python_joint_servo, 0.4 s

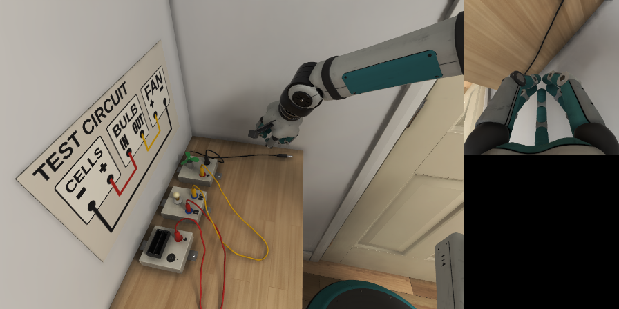R joints 15 16 109 -21 32 82, 620 -201 973, 34 -29 -89, 8 -94 34, 16, tips 0 -16 147, 15 -5 147, 10 13 147, -9 13 147, -15 -5 147. Torso joints 602. Camera 464 326 1452, 33 -61 -72, -88 -47 -1
arm.servo_j([0.265, 0.281, 1.899, -0.372, 0.562, 1.437])
arm.gripper.move(0.016)
arm.move_thumb(0.000, -0.016, 0.147)
arm.move_index(0.015, -0.005, 0.147)
arm.move_middle(0.010, 0.013, 0.147)
arm.move_ring(-0.009, 0.013, 0.147)
arm.move_little(-0.015, -0.005, 0.147)
torso.move(0.602)

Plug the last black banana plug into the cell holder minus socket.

arm.servo_j([0.211, 0.418, 1.726, -0.535, 0.942, 1.927])
arm.move_ring(-0.010, 0.013, 0.146)
arm.move_little(-0.015, -0.004, 0.147)
